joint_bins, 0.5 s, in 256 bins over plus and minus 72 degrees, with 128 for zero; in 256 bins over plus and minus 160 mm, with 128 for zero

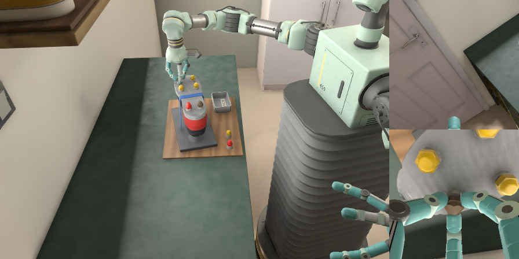R joints 90 50 -76 78 -140 130 128, 553 -382 217, 0 0 -100, 85 53 0, 17, tips 0 -17 147, 14 9 148, -14 8 148. L joints -4 45 69 120 -103 95 -141, 359 477 370, 89 -45 -7, -45 -89 -2, 142, tips 0 82 147, 71 -41 147, -71 -41 147. Torso joints 405. Base. Camera 679 778 927, -11 -75 -65, -98 20 -6

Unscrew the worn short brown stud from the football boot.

136 129 113 128 142 116 44 1 128 132 125 121 124 123 135 124 123 128 128 128 128 128 128 128 255 128 128 128 128 128 128 128 128 128 128 128 128 128
